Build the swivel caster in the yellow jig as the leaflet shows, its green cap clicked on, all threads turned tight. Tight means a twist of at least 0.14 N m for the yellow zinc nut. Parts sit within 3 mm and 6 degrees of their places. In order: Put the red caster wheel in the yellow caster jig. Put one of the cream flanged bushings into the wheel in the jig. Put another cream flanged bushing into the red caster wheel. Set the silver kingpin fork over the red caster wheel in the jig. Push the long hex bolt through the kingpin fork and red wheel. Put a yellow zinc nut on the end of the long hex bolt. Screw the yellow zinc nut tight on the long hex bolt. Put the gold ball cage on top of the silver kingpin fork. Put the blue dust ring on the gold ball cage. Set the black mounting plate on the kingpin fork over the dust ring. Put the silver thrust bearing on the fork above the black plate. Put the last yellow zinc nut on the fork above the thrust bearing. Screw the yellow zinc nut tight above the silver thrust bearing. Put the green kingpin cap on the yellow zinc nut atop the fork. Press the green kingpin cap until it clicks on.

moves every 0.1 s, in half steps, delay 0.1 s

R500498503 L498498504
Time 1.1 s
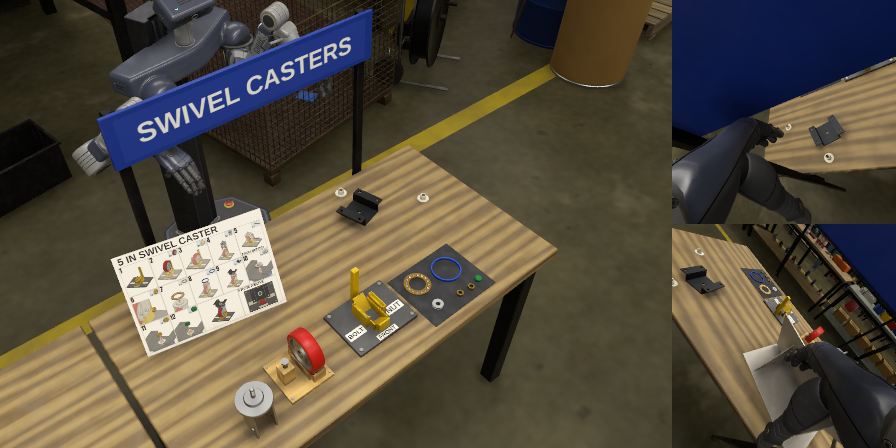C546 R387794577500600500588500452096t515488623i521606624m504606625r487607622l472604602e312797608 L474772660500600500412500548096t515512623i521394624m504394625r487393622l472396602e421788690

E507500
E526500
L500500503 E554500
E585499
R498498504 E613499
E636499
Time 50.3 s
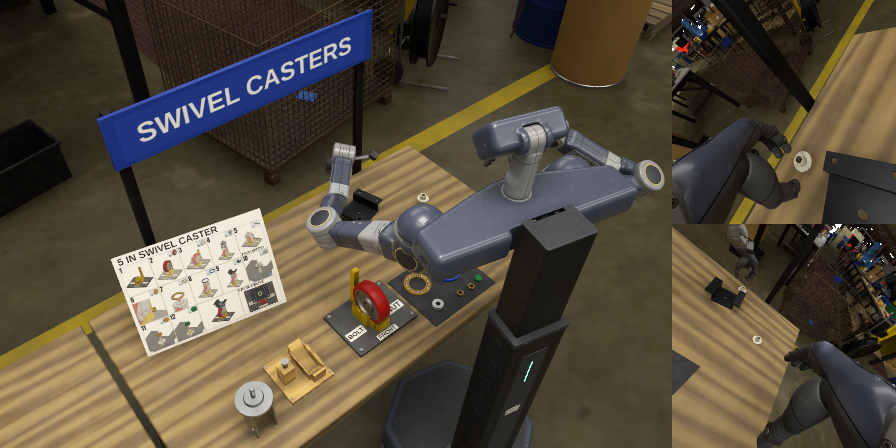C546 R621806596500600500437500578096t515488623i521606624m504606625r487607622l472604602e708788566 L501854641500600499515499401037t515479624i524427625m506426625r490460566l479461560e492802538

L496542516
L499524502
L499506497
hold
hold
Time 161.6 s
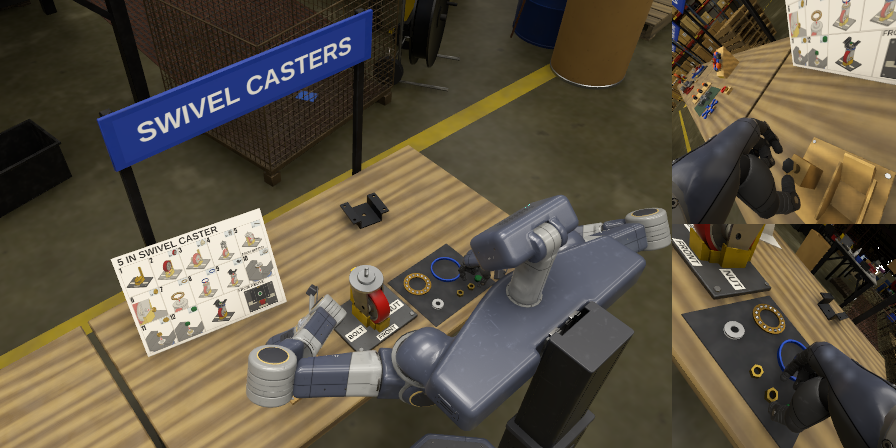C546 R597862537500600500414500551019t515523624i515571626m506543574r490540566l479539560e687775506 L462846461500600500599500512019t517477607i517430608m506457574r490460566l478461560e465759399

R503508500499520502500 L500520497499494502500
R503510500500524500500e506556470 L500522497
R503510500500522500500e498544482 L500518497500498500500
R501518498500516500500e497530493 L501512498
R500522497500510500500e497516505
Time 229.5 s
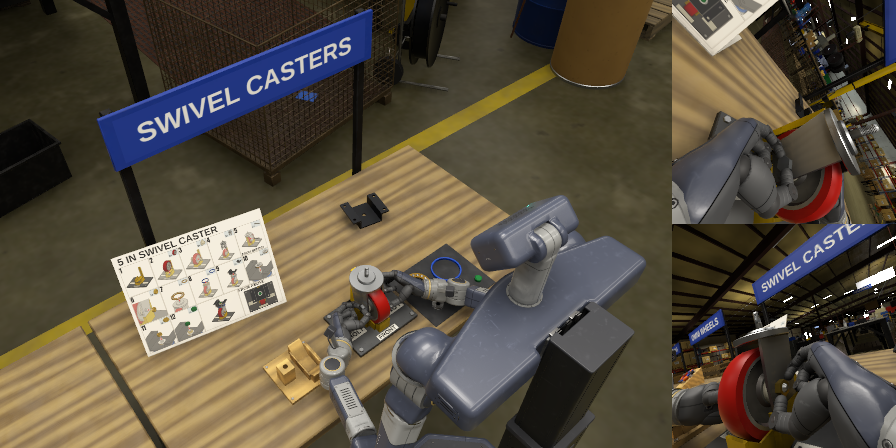C546 R525853517415528456448443564011t517528606i518565608m507544575r490540566l479539559e645844483 L515853507578500563560473425006t518469607i519439608m506455563r490457556l478458551e518842382

Ri500495500
Rt500502500i500495500
Rt500497500i500498500
Rt501505497i501495497m500500498r500500499l500500499
Rt501513495i502489494m500500497r500500497l500500497
Rt502518492i503484491m500500497l501500497
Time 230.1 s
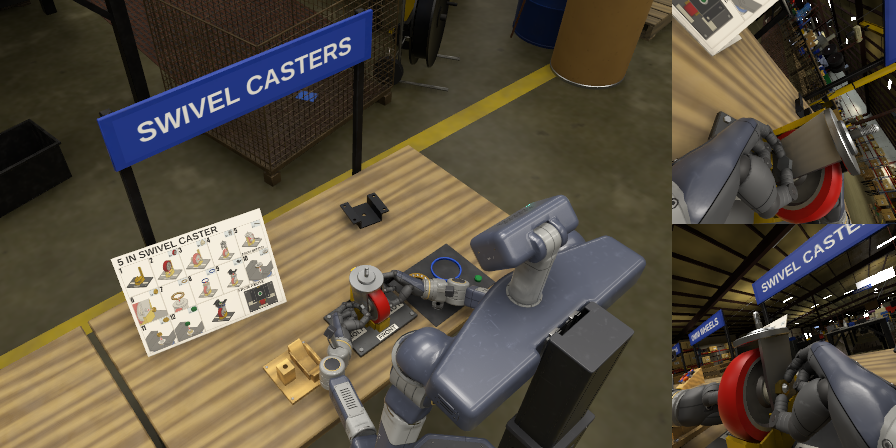C546 R525853517415528456449443564007t517530605i518560607m507544573r490540565l479539558e645844483 L515853507578500563560473425006t518469607i519439608m506455563r490457556l478458551e518842382

R501498496497500500500m500500497r500500497
R500500497481496496500t502518491i503482490m500500497r500500497l501501498
R499498494463490491500i502482489m500500497l500500498
R499498494453490487500m500500497r500500497l500500498
R499498494450490487500t503518490m500500497r500500497l500500498
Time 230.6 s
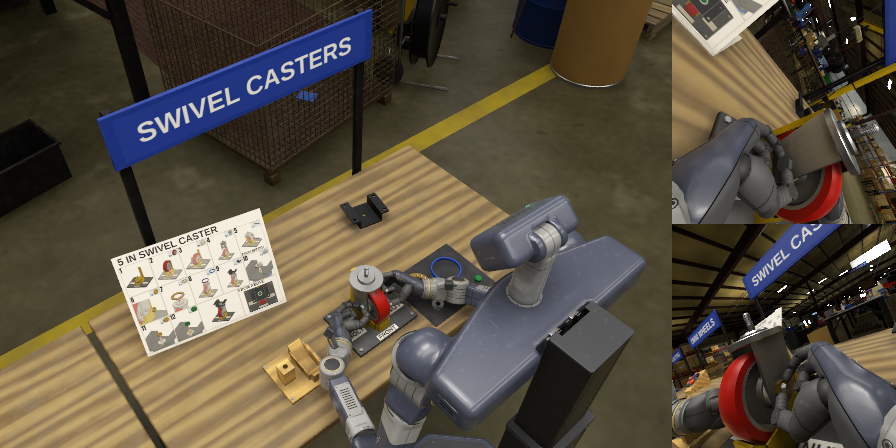C546 R525853516418521446443462573006t516531607i519561608m507544568r491540560l479540555e648842488 L514853507578500563560473425006t518469607i519439608m506455563r490457556l478458551e518842382

R499498494451492490500
R499500494454494489500m500500497r499501498l500501498
R499498494470498494500e504494515
hold
R499498494496498499500t507518489m500501498r500501499l500501499
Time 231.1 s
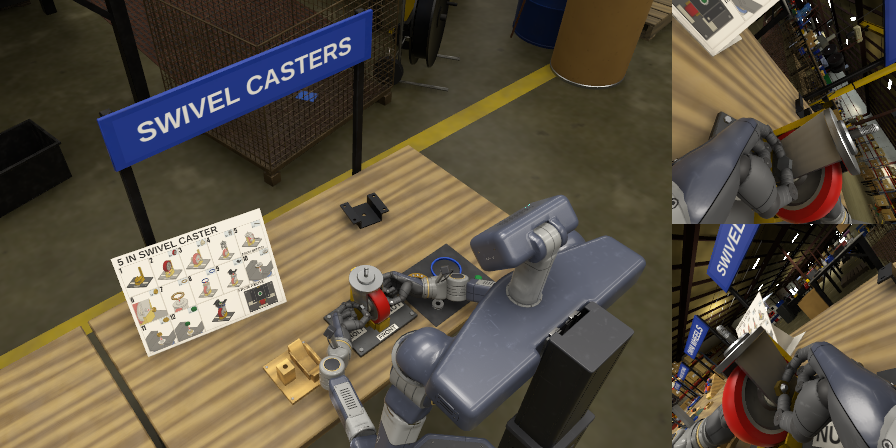C546 R525853516421509439439489578006t513531607i519561608m507544565r490541558l479541552e650839494 L514853507578500563560473425006t518469607i519439608m506455563r490457556l478458551e518842382

hold
hold
Rt506514493i502486493r500501499
Rt502505498i500495498r499500500
R499496494t499499500i499501500m500500501r500499500
Rt499498500i499502500r500499501
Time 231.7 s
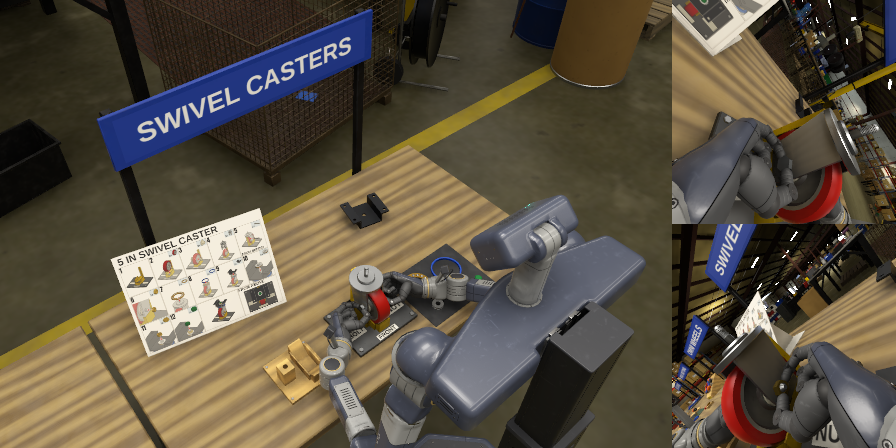C546 R525853516422508438438490578007t514531607i519561608m507545563r490541557l478542551e650839495 L514853507578500563560473425006t518469607i519439608m506455563r490457556l478458551e518842382

Rt499496500i499504500
Rt500495500i500504500
Rt502493501i499508500m500499504r500500503l501498503
Rt504494500i498508500m500500506r500499504
Rt505496499m500500506r500500507l500498505
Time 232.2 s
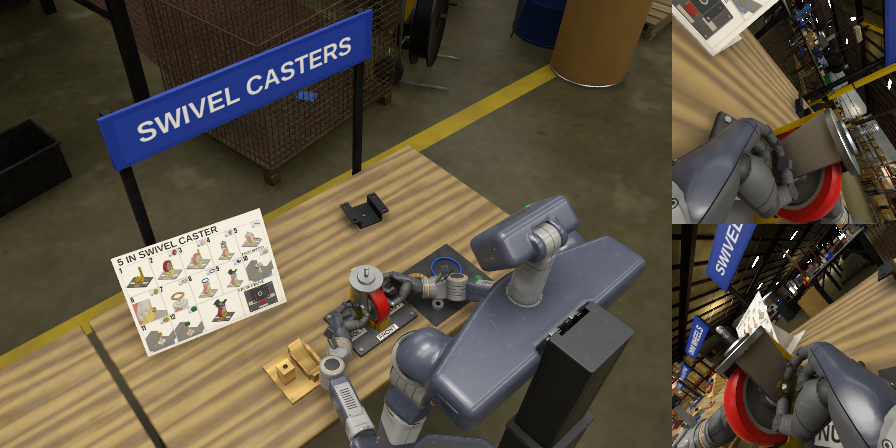C546 R525853516422508438438491578018t515524607i519568607m507544567r490540560l479540554e650839495 L514853507578500563560473425006t518469607i519439608m506455563r490457556l478458551e518842382

Ri498504500m500500506r500500505l500499504
Rt501502499i499500500m500499505r500500505l500500505
Rt500506498i500495499m500499502r500500501l501500502
Rt500511498i501491498m500500497r500501498l500501498
Rt500513496i502488496m500500497r500500497l501500497
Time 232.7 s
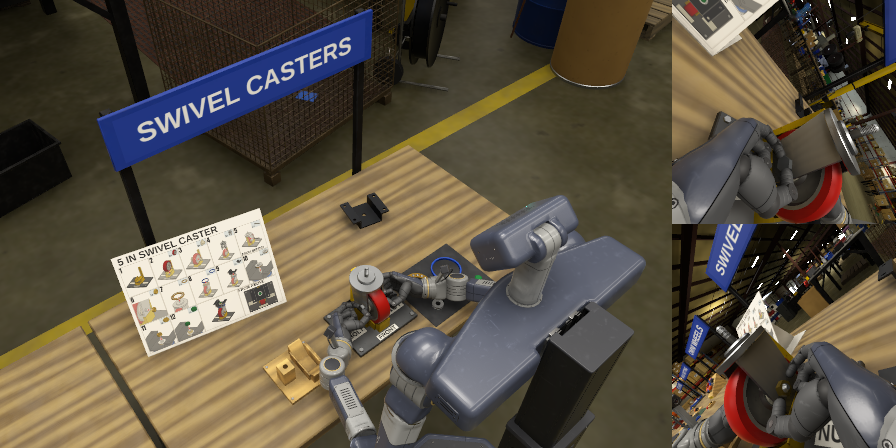C546 R525853515422508438438491578015t518525605i517568606m507544573r490540565l479539559e650839495 L515853507578500563560473425006t518469607i519439608m506455563r490457556l478458551e518842382

Rt500508498i501492498m500500497r500500497
R505498503t500495501i499506503m500500502r500500502l500499503
R508498506t500494502i499507503m500500504r500500502l500499502
R510498507t500493502i499508503
R508500506t500497501i500503500r500500502l500500501
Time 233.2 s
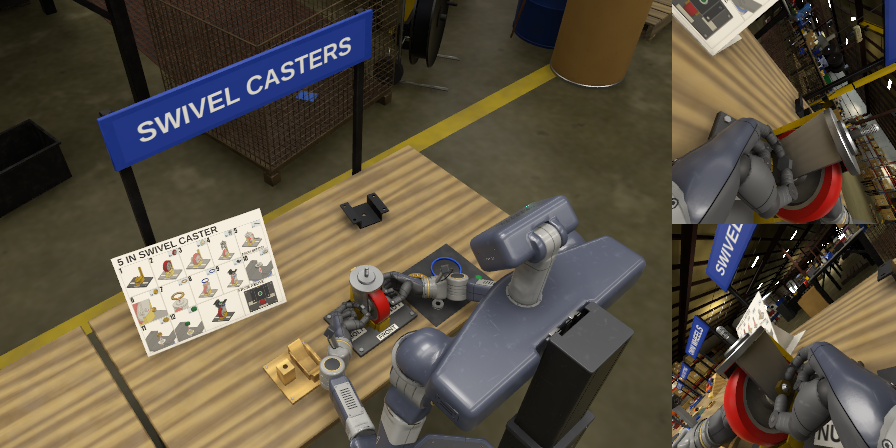C546 R526853516422508438438491578015t517526606i517568608m507544573r490540565l479539558e650839495 L515853507578500563560473425006t518469607i519439608m506455563r490457556l478458551e518842382

R506500502t499500500i500499499
Rt500502499i500498499
R501498498
Rt500501500
hold
hold
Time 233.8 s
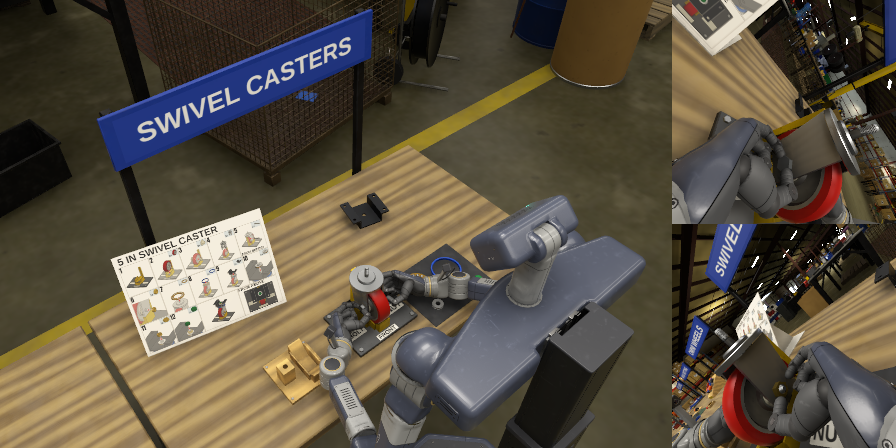C546 R526853517422508438438491578016t517526606i517568608m507544574r490540566l479539559e651839495 L515853507578500563560473425006t518469607i519439608m506455563r490457556l478458551e518842382

R503498500518504503500
R503498500536506508500
R501498498548506512500
R500500497552506513500
R495500494540506509500
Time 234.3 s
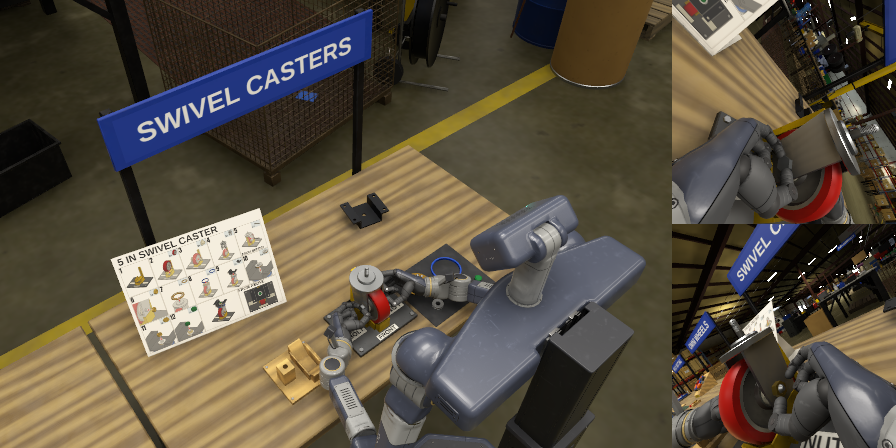C546 R526853517418521447443461572016t517526606i517568608m507544574r490540566l479539559e647843486 L515853507578500563560473425006t518469607i519439608m506455563r490457556l478458551e518842382

R490498490521504505500t500503500i500496500
R494498491509500501500t501504500i501495500
hold
R500498497500500500500t500503500i500495500
Rt500502500i500495501
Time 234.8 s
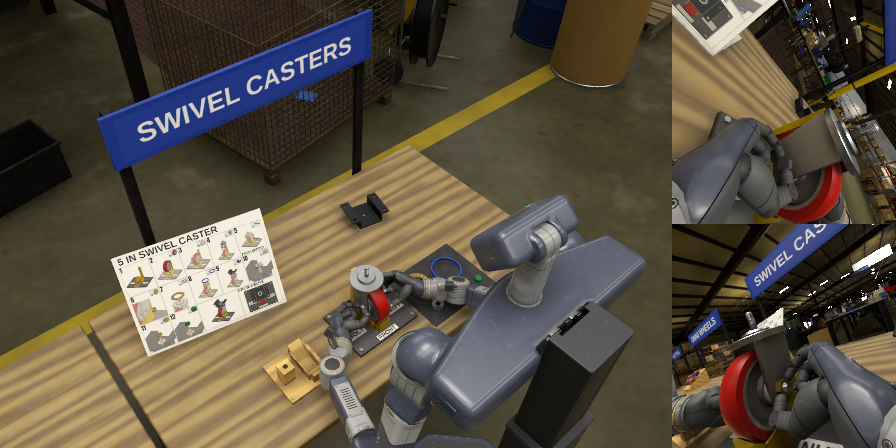C546 R525853516417525451445452569009t518529607i518563607m507544574r490540566l479539559e645844483 L515853507578500563560473425006t518469607i519439608m506455563r490457556l478458551e518842382

Rt500501500
Rt500498499i500500501
Rt500506497i501495497m500500499r500500499l500501499
Rt501513494i502489493m500500497r500500497l501501498
Rt502518492i504484490l501501497
R501500498497500500500m500500497r500500497
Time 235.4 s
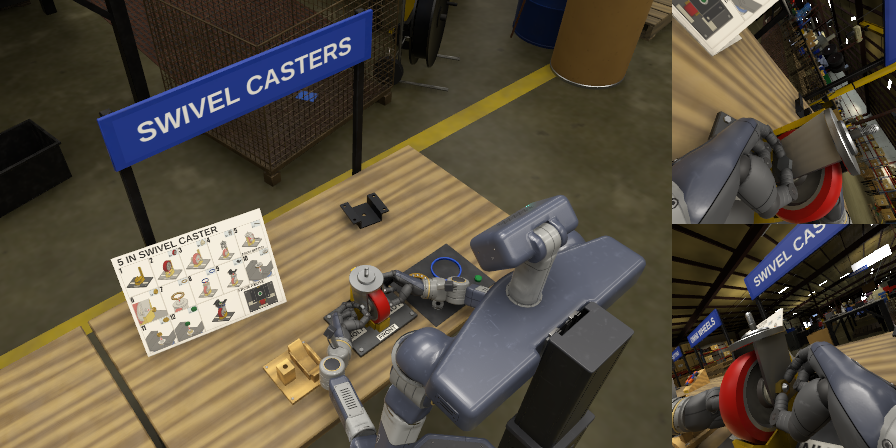C546 R525853516417525451445453569007t517531606i518561607m507544572r490540564l479539558e645844483 L514853507578500563560473425006t518469607i519439608m506455563r490457556l478458551e518842382

R501500498483496496500t502518491i504482490m500500497r500500497l500500498
R500500497469494492500m500500497r500500497l500500498
R500502497461494490500m500500497r500500497l500500498
R501502496458494490500e517484539
R501500496458496490500m500500497r500501497l500501498
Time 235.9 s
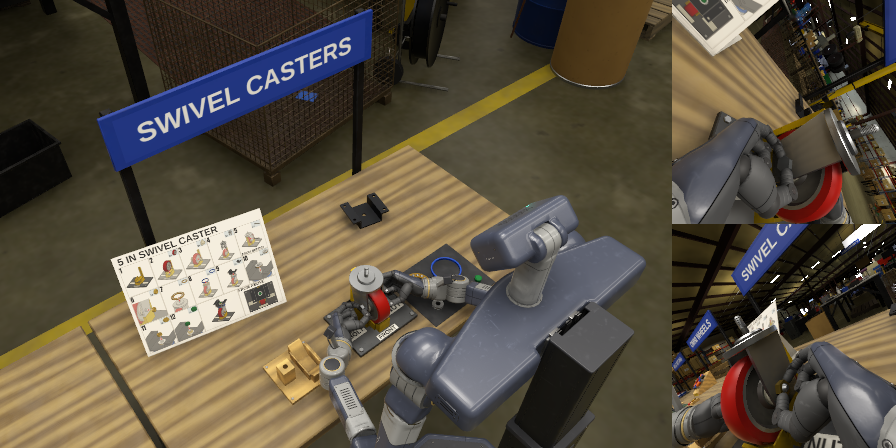C546 R525853516420516443440473576006t515531607i518561608m507544568r490540560l479540554e648841490 L514853507578500563560473425006t518469607i519439608m506455563r490457556l478458551e518842382

R501500496458498490500 Lt499494497i501507497
R501500496460498491500m500500497r500501498l500501498
R501500496461498492500e507490517
R501496496475500494500t507518489m500501498r499501498l500501498
hold
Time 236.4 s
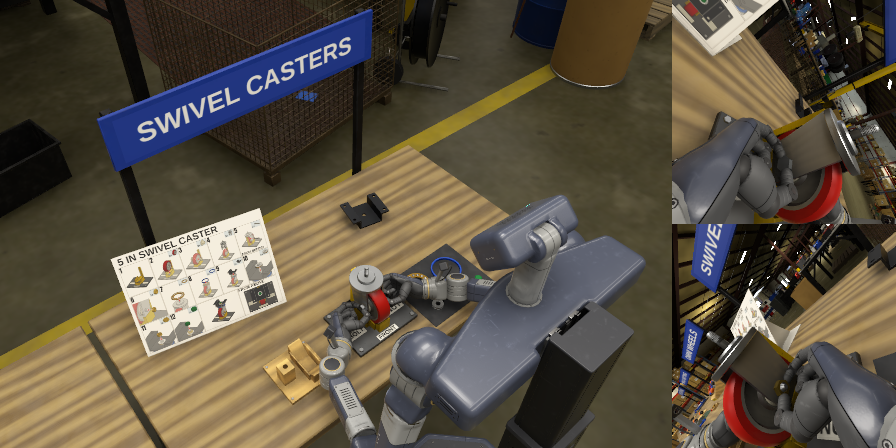C546 R525853516422501438438507578006t513532607i518561608m507544564r491541557l478541552e651838496 L514853507578500563560473425006t518469607i519439608m506455563r490457556l478458551e518842382

hold
hold
hold
Rt505510495i502489495r500501500
Rt500501500i500499500r500501500
Rt500498500i500501500r500499500
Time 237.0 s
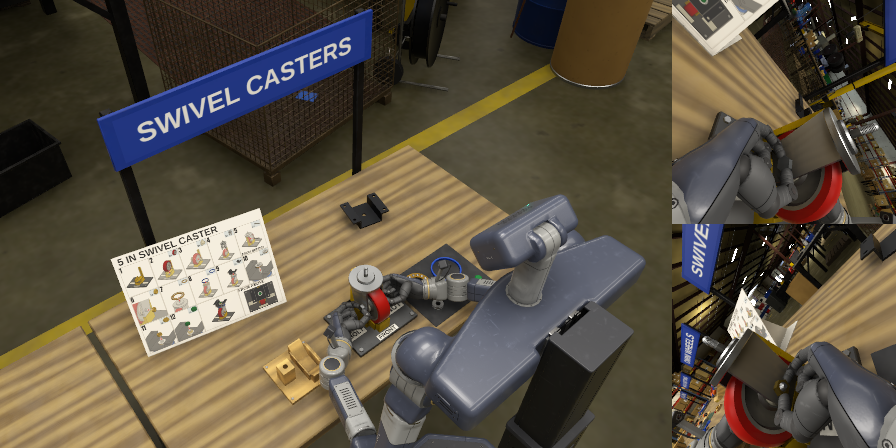C546 R525853516421500438438508578006t513532607i518561608m507545563r490542556l478542551e651838496 L514853507578500563560473425006t518469607i519439608m506455563r490457556l478458551e518842382

Rt500497500i500503500r500499500
R500498497t500495501i499504499
Rt501493500i499507500m500499502r500500502l500499501
Rt503494500i499507500m500499506r500501504l500499503
Rt505494500i499506500r500499505l501498506
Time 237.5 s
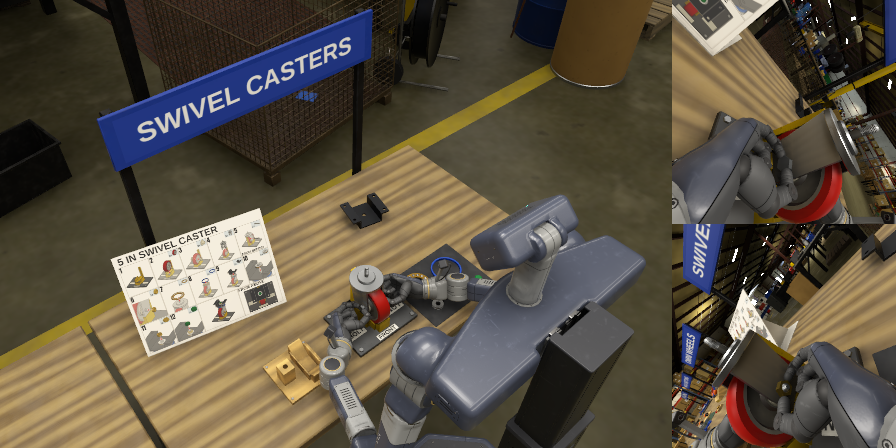C546 R525852515422500438438508578014t513526607i517566608m507544564r490541557l478541551e651838496 L515853507578500563560473425006t518469607i519439608m506455563r490457556l478458551e518842382

Rt504499499m499500506r500499503
Rt503501499m499500506r500499507l501499506
Rt501503499i501498500r500500505
Rt500506499i501494499m501500500r500500501l500500501
Rt500508498i501491497m500500497r500500497l500500497
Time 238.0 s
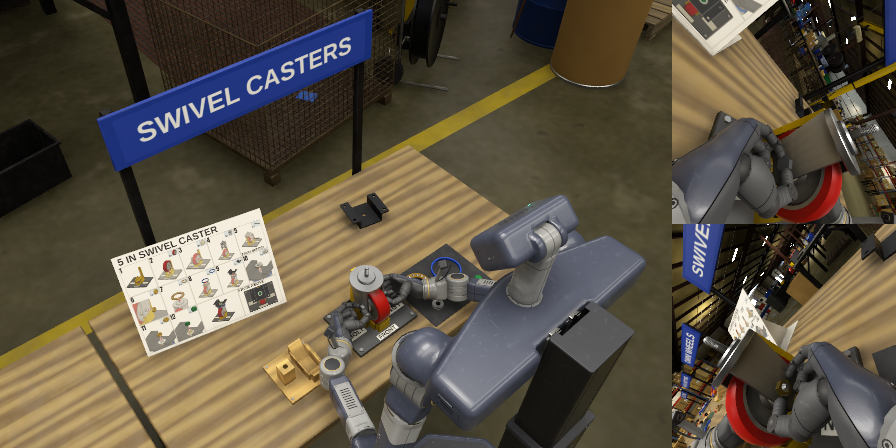C546 R525853515422500438438508578017t517525606i517569607m506543574r490540565l479539559e651838496 L515853507578500563560473425006t518469607i519439608m506455563r490457556l478458551e518842382

Ri501493498m500500497r500500497l501500497
R503498500t500497501i499504501m500500502r500500502l500500502
R507498505t500495502i499506503m500500502r500500502l500500502
R508498506t500494502i499506503m500500502r500500502
R511500505t500498501i500502501m500500502r500500502l500500501
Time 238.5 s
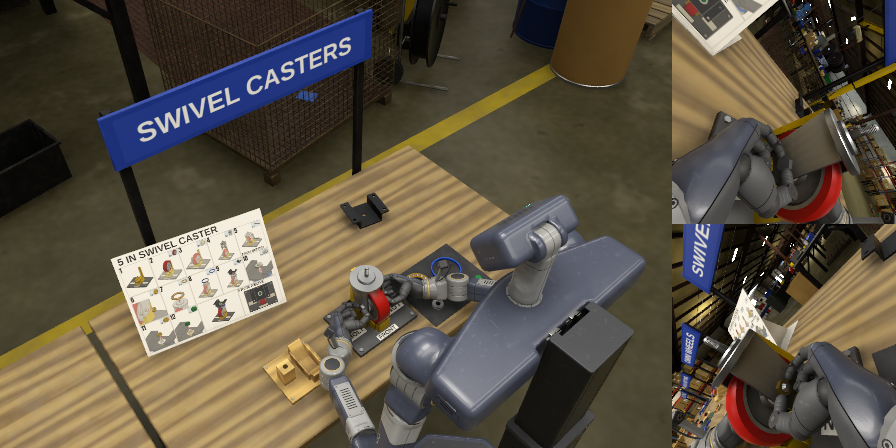C546 R526853516422500438438508578016t517525607i517569608m506543573r490540565l479539559e651838496 L515853507578500563560473425006t517469607i519439608m506455563r490457556l478458551e518842382

R509500504
Ri500499499m500500501r500500501
hold
hold
R518494513 Lt499497498i500504498
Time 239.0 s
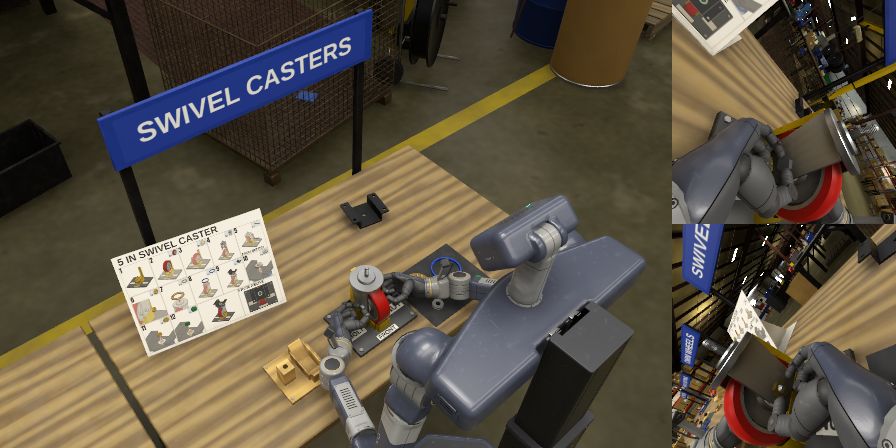C546 R527853517422500438438508578016t517525607i517569608m506543574r490540566l478539560e652837496 L515853507578500563560473425006t517469607i519439608m506455563r490457556l478458551e518842382

R536486525 Lt500499500i500501500
R548458526 L501498498t500502500i500499500
R549434520501500498500 L500500497t500503500i500497500
R531450512e530478506 Lt500505501i500496500
Re500508483 Lt499506501i499493500m500501502r500501502l500501501
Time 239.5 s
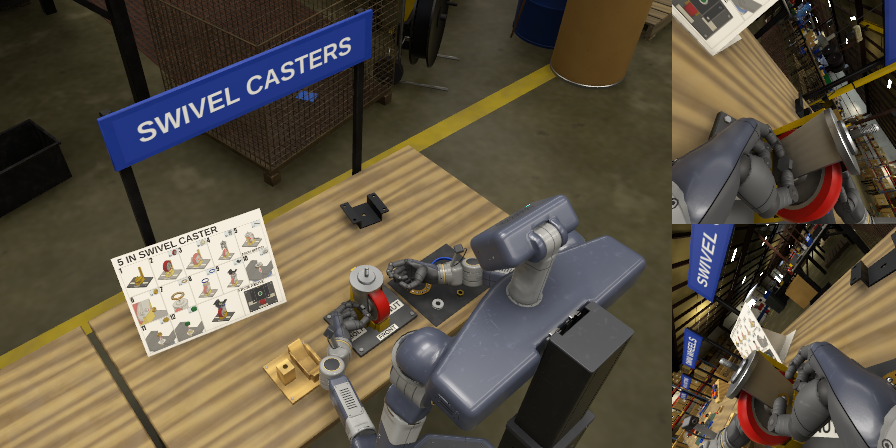C546 R537842523421502438438508578016t517525607i517569608m506543574r490540566l478539560e662831498 L515853507578500563560473425011t517472607i518436608m506455563r490457556l478458551e518842382

Re485524470 Lt500503500i499495500m500501506r500501504l500502504
Rt500499499i500501500e483524466 Lm500502507l501503504
R514494508511498488500t499491500i499510500e511490505 L498498496t500500499m500501507r500501506l501501505
R532482520529496466500t497486508i498518512e552432569 L493496490t500500499m500500505
R538486527541496453500t498482516i498522518e563388605 L483490483m500499504r500501505l500500502
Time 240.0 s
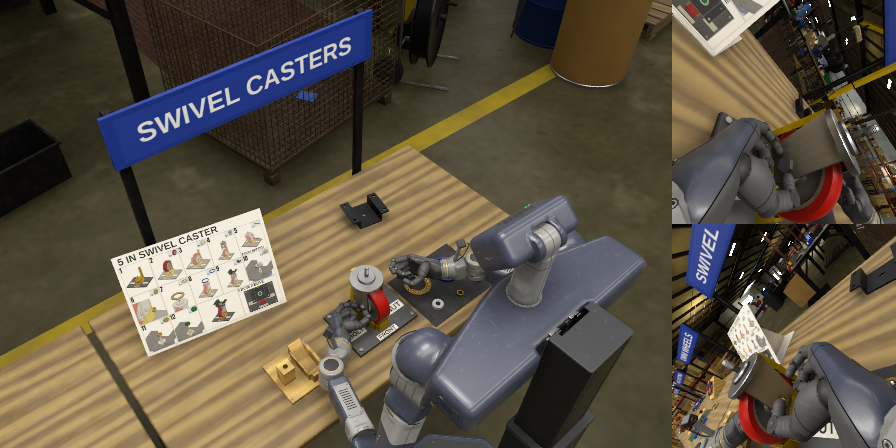C546 R540841525423517438438508578028t516518608i516578611m506543574r490540566l478539560e665828500 L513852506578500563560473425015t517475607i517431608m506457572r490459563l479461556e518841381

R532500525545498451500t499476516i499524514e544370612 L472482473r500501503l500500502
R524510522543498452500t499482510e517376600 L470468466r500500502
R517510517538496456500t501489503e497390584 L476452468r500500501l501500502
R516510516537496458500t500496500e486426558 L482444473
R519516518540498454500t500498499e476468537 L487452476
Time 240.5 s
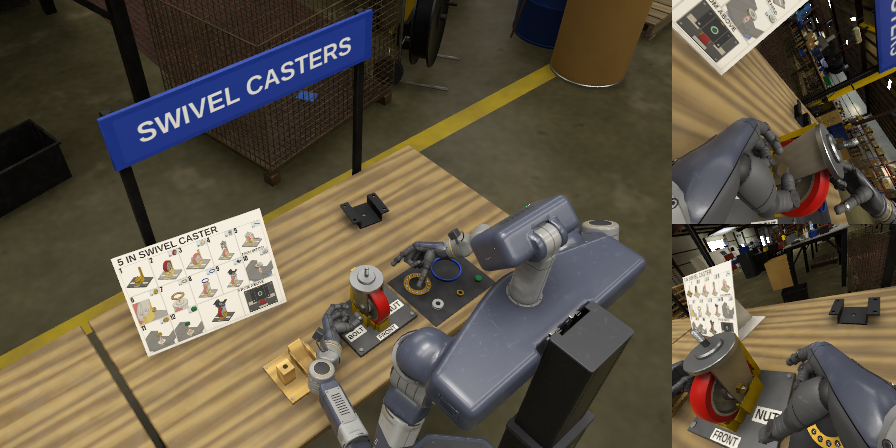C546 R548846532449573455438504578064t515493625i515602625m506543574r490540566l478539560e669798524 L506841498578500563560473425016t517475606i517431608m506456574r490460566l479461559e513837374

R521518522543500450500 L491464481l500500501
R522518525547500447500t500499500 L497480490
R520524524546498449500 L500494497
R518536520542498451500e433484550
R516546516537498458500e428492542
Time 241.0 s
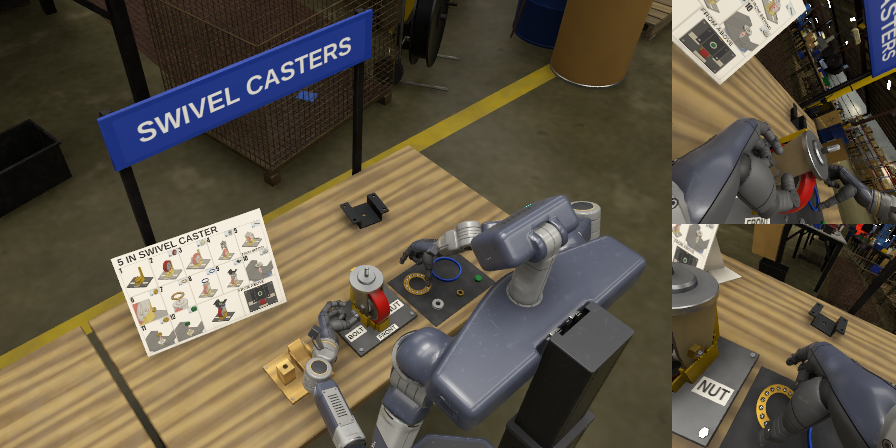C546 R554853539487598488438501579066t515492624i515602625m506543574r490540566l478539560e656794536 L505838496578500563560473425016t517475606i517431608m506456574r490460566l479461560e512835372

R510548510524498473500e452508523
R506544502511498488500e477518505
R506526499
hold
R501500498 L501498498
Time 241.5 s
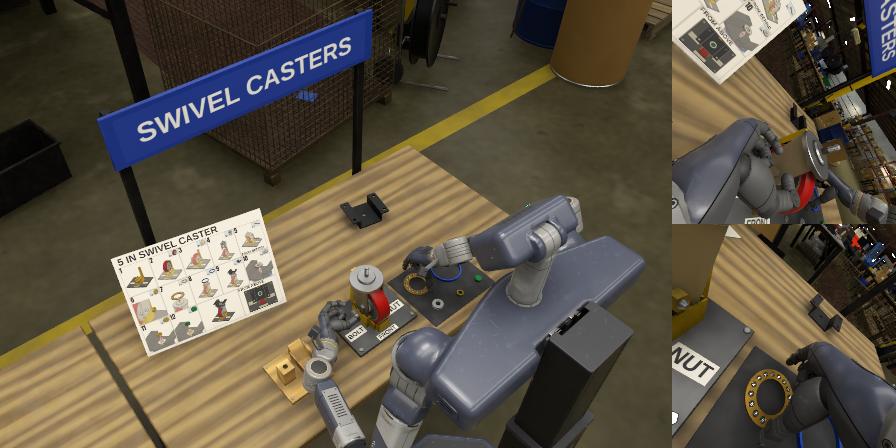C546 R556862541500600500437500578066t515492624i515602625m506543574r490540566l478539560e649796538 L506838496578500563560473425016t517475606i517431608m506456574r490460566l479461560e512835372

hold
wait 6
Rt500499500i502501500m500500505
Rt500498499i505502500m499504523
Rt500497499i507503500m499527544
Rt500497499i507503499m500551544
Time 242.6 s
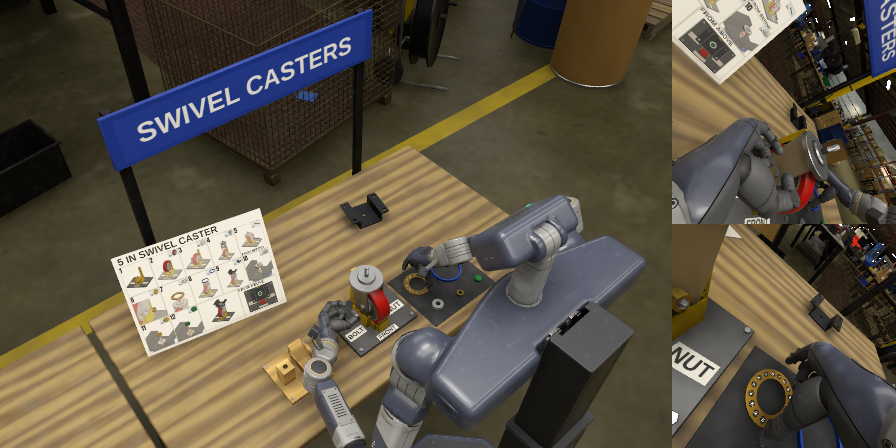C546 R556862541500600500437500578071t515490624i519604625m505547598r490540566l478539560e649796538 L505838496578500563560473425016t517475606i517431608m506456574r490460566l479461560e512835372

Rm501558527
Rm501533508
Rm501518500
hold
hold
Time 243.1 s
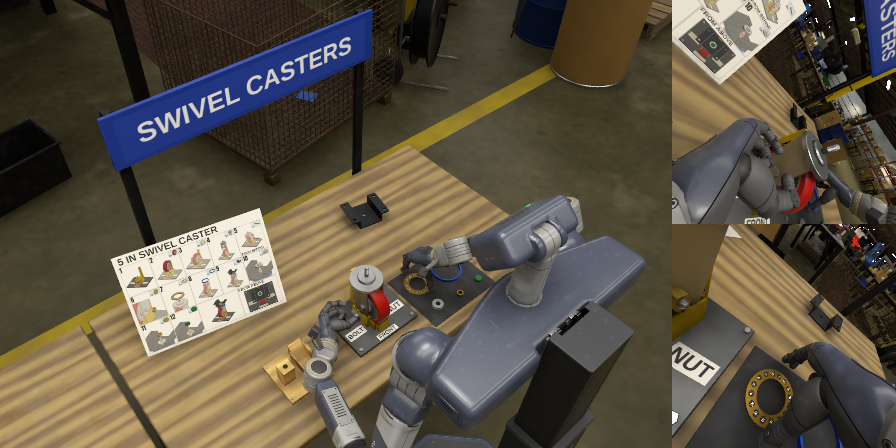C546 R556862541500600500437500578096t515488623i523602626m506604626r490540566l478539560e649796538 L505838496578500563560473425016t517475606i517431608m506456574r490460566l479461560e512835372

hold
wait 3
R501510498t500504501i501500500m500496500
R501522498501502498500t500508502i500501500m500499500
R500526500t500512503i500499500m500497500r500500498l501500498
R499522502t500501500i500502499r499500500l501500500
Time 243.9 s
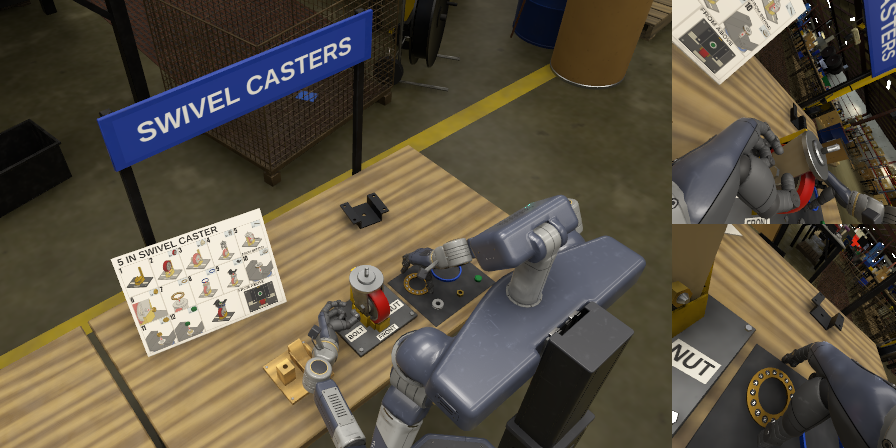C546 R556866541501600500438501578094t515493624i524601626m506604626r490540566l478539560e648799538 L506838496578500563560473425016t517475606i517431608m506456574r490460566l479461560e512835372

R495512507r500500501
R491504513t500497499m500499500r500500501l500500501
R486504517t500499500
R486504520m500504500
R486502520
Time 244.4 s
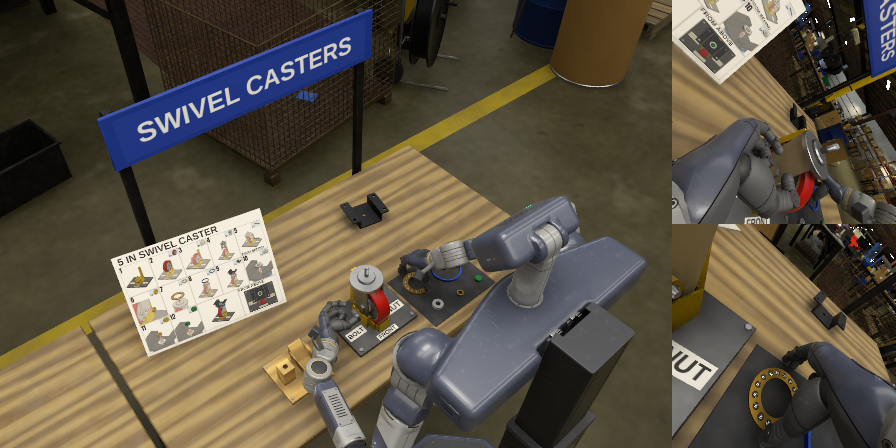C546 R554868544501600500438500578096t515488623i524602625m506601625r490540566l479539560e646800538 L506838496578500563560473425016t517475606i517431608m506456574r490460566l479461560e512835372

R490500515t500505502e487492508
Rt500506502
R501502498t500508502
hold
Rt500501500i500494500m500495500
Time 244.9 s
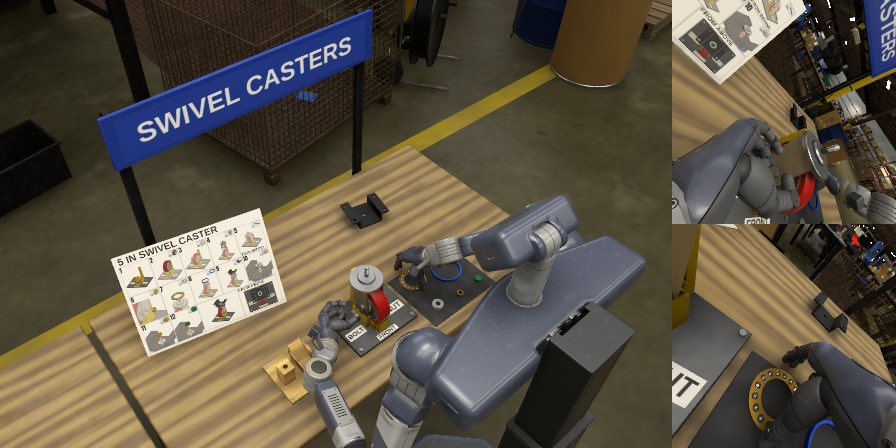C546 R552868546501600500438501578096t515490624i524602625m506603625r490540566l479539560e645799539 L506838496578500563560473425016t517475606i517431608m506456574r490460566l479461560e512835372

Rt500499500
Ri500495500m500494500
Ri500495500m500494500
R502500497i500494500m500494500
Rm500494500
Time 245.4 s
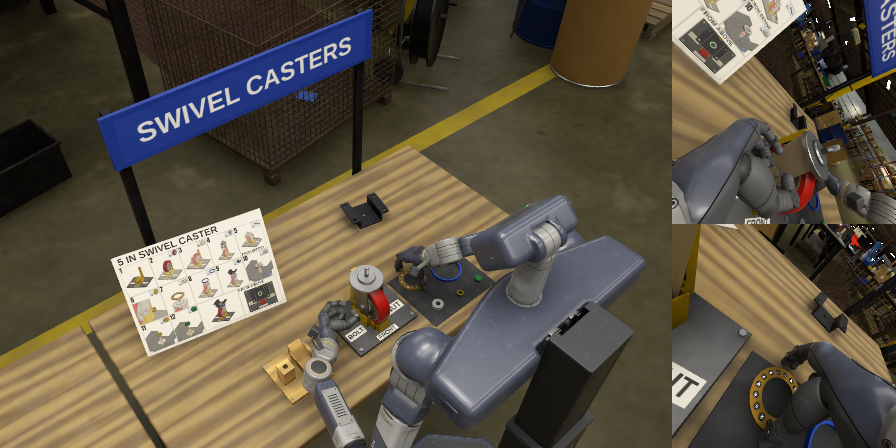C546 R552868547501600500438500578091t515489623i524594625m506596625r490540566l479539560e645799539 L505838496578500563560473425016t517475606i517431608m506456574r490460566l479461560e512835372

Ri500495500m500494500
Ri500494500m500494501
Rm500495501
Ri500495500m500495500
Ri500499500m500495500
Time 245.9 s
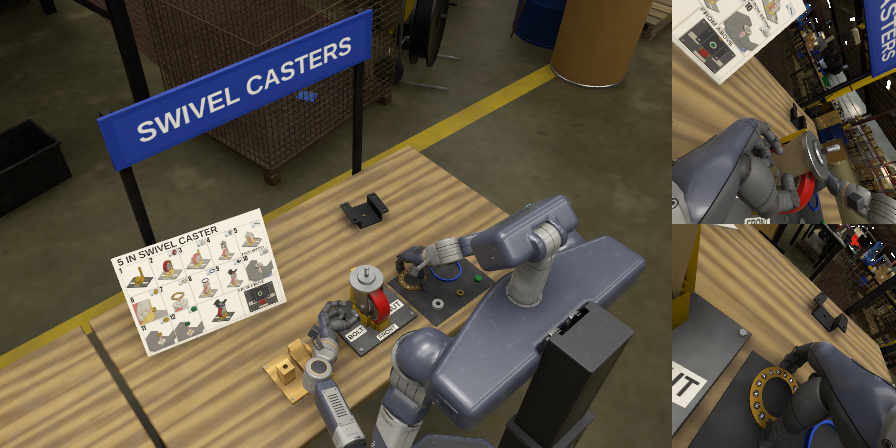C546 R552868547501600500438500578084t515489623i524586625m506590625r490540566l479539560e645799539 L505838496578500563560473425016t517475606i517431608m506456574r490460566l479461560e512835372

Rm500495500
Rm500495500
Rm500495500
Rt500507502i500498500m500499500
Rt500513503i500495500m500497500r500500498l500500498
Rt500518504i499492500m500494499r500500497
Rm500492499l501500497
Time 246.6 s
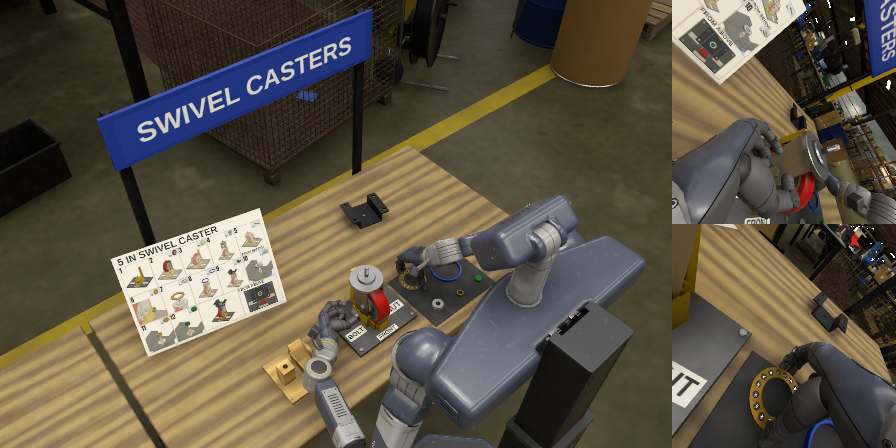C546 R552868546501600500438500578080t515491624i524586625m506586625r490540565l479539559e645799539 L506838496578500563560473425016t517475606i517431608m506456574r490460566l479461560e512835372

Ri499492500r500500497
R501500498r500500497l501501497
R501498498
R501496498r500500497l500500498
R501492498t501515503l500500498
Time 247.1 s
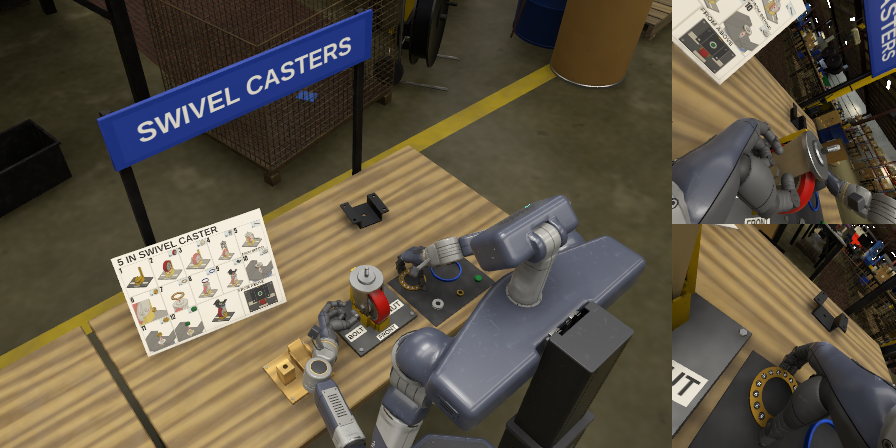C546 R552868546501600500438501578079t514492624i524586625m506586625r490540561l479540555e645799539 L505838496578500563560473425016t517475606i517431608m506456574r490460566l479461560e512835372

R501488498r500501497l500500498
R500480500
R500468500r500501498l500501498
R501470498
R501484498
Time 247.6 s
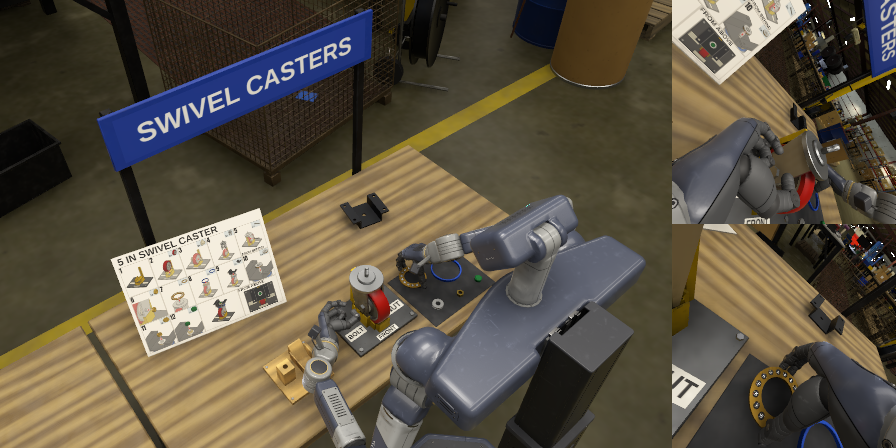C546 R552863546501600500438500578079t515492624i524586625m506586625r490541557l479540552e645796540 L505838496578500563560473425016t517475606i517431608m506456574r490460566l479461560e512835372

R501494498t500515503r499501499l500501499
hold
hold
R498472496r500502499
R496442495500498500500e496464512
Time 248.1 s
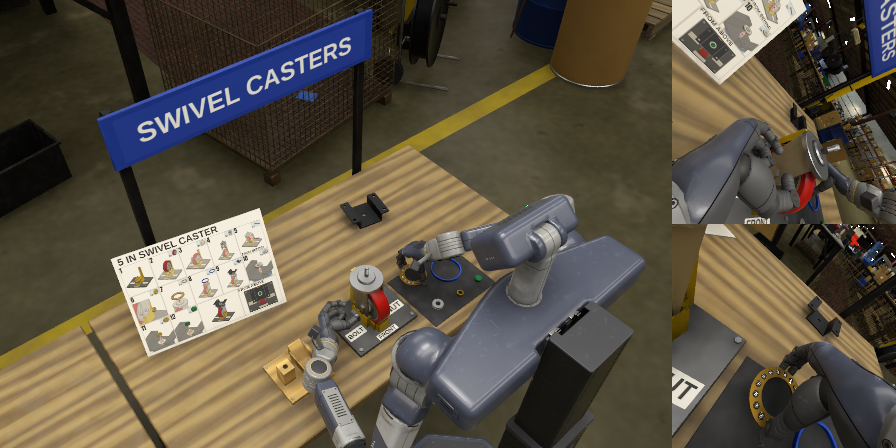C546 R552860546501600500438500578079t515492624i524586625m506586625r490542556l478542551e645795540 L505838496578500563560473425016t517475606i517431608m506456574r490460566l479461560e512835372

R493414493e496446517
R491394491500498500500e491440516
R489384487500496500500e490434515
R488384486500496500500e486436512
R478386482500494500500e474438513
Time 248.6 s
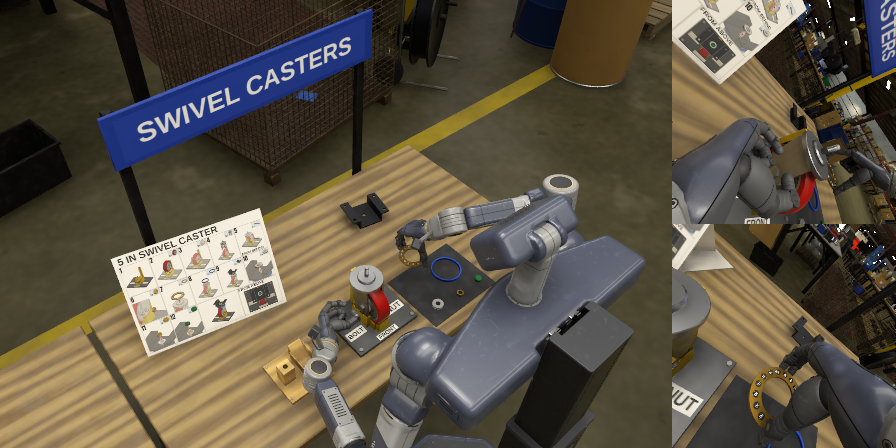C546 R549831544500600500436500577079t515492624i524586625m506586625r490543556l478542551e643778544 L506838496578500563560473425016t517475606i517431608m506456574r490460566l479461560e512835372

R466394471500490500500e458442512
R445416456500486500500e434452514
R427440441500480500500e412466514
R415466433500478500500e400480510
R410488429499476502500e397492503
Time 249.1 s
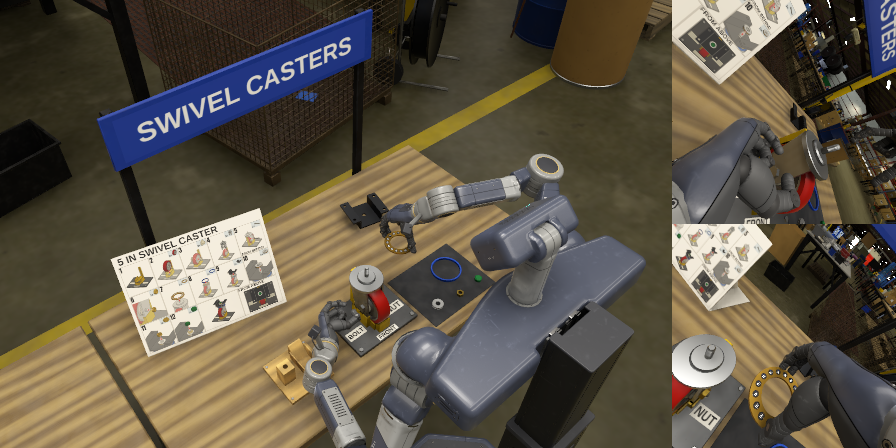C546 R533811531501600500425500566079t515492624i524586625m506586625r490543556l478542551e624767548 L505838496578500563560473425016t517475606i517431608m506456574r490460566l479461560e512835372

R410504429499476502500e399502497
R420512433499478502500t499514503e406506490
R446530455499484502500e440518492
R475550477502492501500e471528496
R495552494e488528499
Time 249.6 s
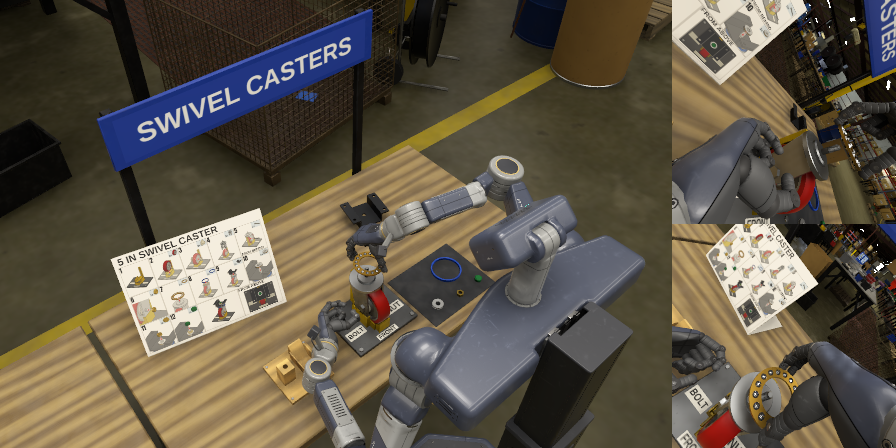C546 R514820517501600500415500552079t514492624i524585625m506585625r490543556l478542551e603770546 L505838496578500563560473425016t517475606i517431608m506456574r490460566l479461560e512835372

R501544498499500502500e502524501 Le496500502
R504526501
hold
R501496498
hold
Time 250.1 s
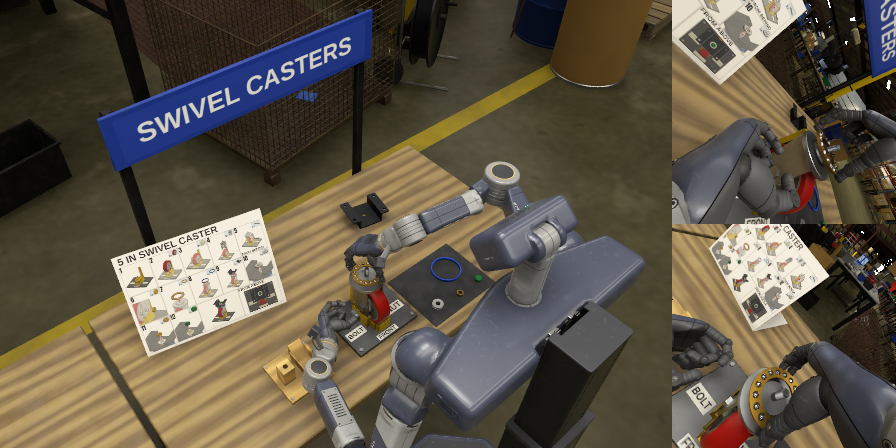C546 R514825517500600500415500552079t514492624i524585625m506585625r490543556l478542551e604773546 L505838496578500563560473425016t517475606i517431608m506456574r490460566l479461560e511835372

Rt501514503
R503506500498500499500
R501512498495500497500
R501514498
R501514498t501510502i500494500m500495499
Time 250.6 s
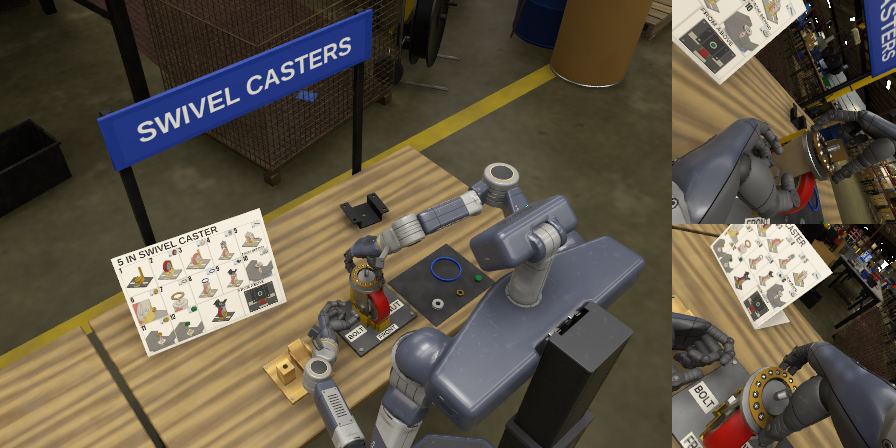C546 R514827517502600497415503552079t514492624i524585625m506585625r490543556l478542551e603775546 L505838496578500563560473425016t517475606i517431608m506456574r490460566l479461560e511835372

R503508500t500503501i500498500m500498500
Rt500499500i500501500m500501501
Rt500499500i500503500m500503501
Rt500498499i500504500m500504500
Ri500505500m500505500
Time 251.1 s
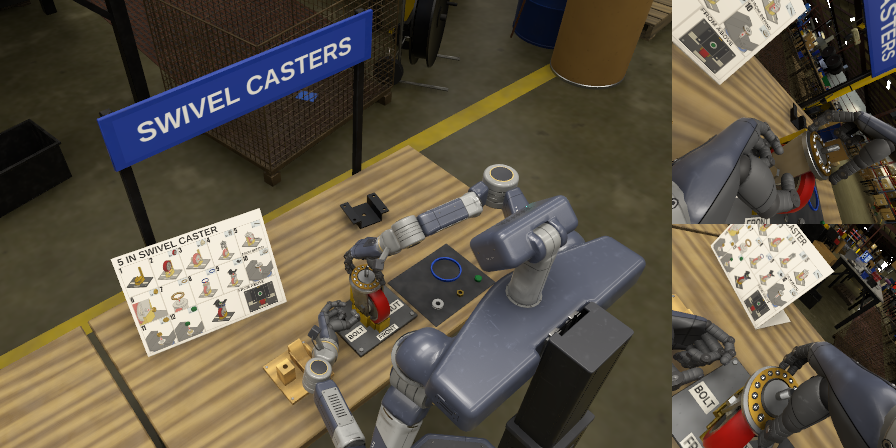C546 R514828517501600498415502552084t515489623i524588625m506588625r490543556l478542551e603775546 L505838496578500563560473425016t517475606i517431608m506456574r490460566l479461560e511835372

Ri500518499m500522500r500498504l500498504
Rt500499500i500518499r500499503l500499503
Ri500512498r500498507l501498506
Rt501499500m500502500r500499504
Rr500500504l500500503
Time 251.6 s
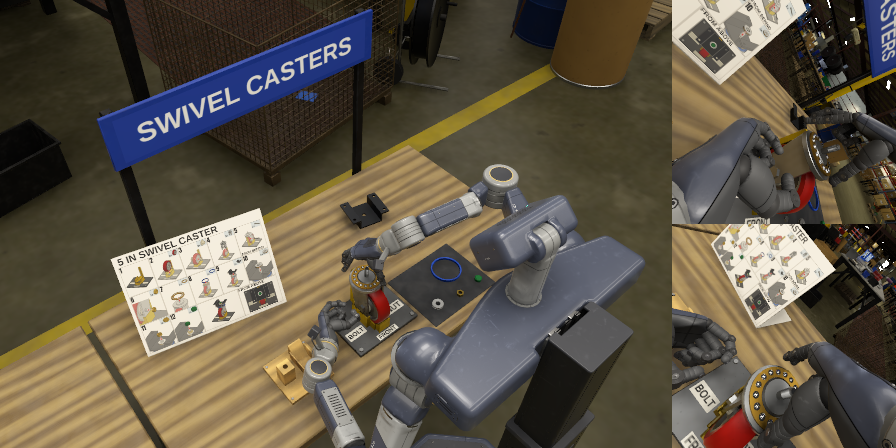C546 R514828517502600498415503552096t515488623i524603625m506609625r490541562l479539556e603775546 L505838496578500563560473425016t517475606i517431608m506456574r490460566l479461560e511835372

Rr500500502l500500502
Rr500500502l500500502
hold
Rr500500502
Rr500499501
Rr500499501
R503496500
R504476498
R511456498
